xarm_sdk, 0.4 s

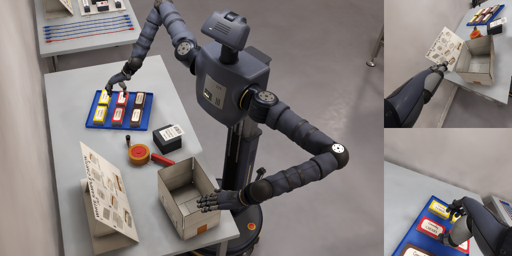R 270 -568 183, 8 8 -99, 71 -71 0, 57, tips 15 11 125, 21 83 126, 4 83 125, -12 83 122, -28 86 109. L 401 390 341, 0 0 -100, -50 87 0, 29, tips 55 -104 74, 27 -141 100, 4 -153 102, -17 -144 98, -40 -122 85. Base. Camera 1077 950 1648, -46 -53 -71, -76 65 2
right.set_servo_cartesian([269.8, -568.1, 183.2, -179.9, -6.2, 45.1])
right.set_gripper_position(508)
right.move_thumb(15.0, 10.8, 124.5)
right.move_index(21.1, 83.1, 125.5)
right.move_middle(4.1, 83.3, 124.9)
right.move_ring(-12.4, 83.5, 121.6)
right.move_little(-27.7, 85.7, 109.2)
left.set_servo_cartesian([400.9, 390.1, 341.1, -179.8, -0.2, -149.9])
left.set_gripper_position(253)
left.move_thumb(55.4, -103.7, 74.4)
left.move_index(26.7, -141.3, 99.8)
left.move_middle(4.4, -153.3, 102.2)
left.move_ring(-17.5, -144.3, 97.5)
left.move_little(-39.8, -122.1, 85.1)
base.move(0.0, 0.0, 0.0)

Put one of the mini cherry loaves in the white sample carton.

right.set_servo_cartesian([270.6, -565.5, 125.2, -179.9, -6.2, 45.6])
right.set_gripper_position(507)
right.move_thumb(15.2, 11.1, 124.4)
right.move_index(21.0, 83.5, 125.3)
right.move_ring(-12.4, 84.1, 121.6)
right.move_little(-27.8, 86.1, 109.3)
left.set_servo_cartesian([401.1, 390.6, 340.8, -179.8, -0.2, -149.9])
left.set_gripper_position(255)
left.move_thumb(56.0, -104.5, 74.5)
left.move_index(26.3, -143.5, 96.6)
left.move_middle(4.5, -153.1, 102.4)
left.move_little(-39.7, -122.6, 84.7)
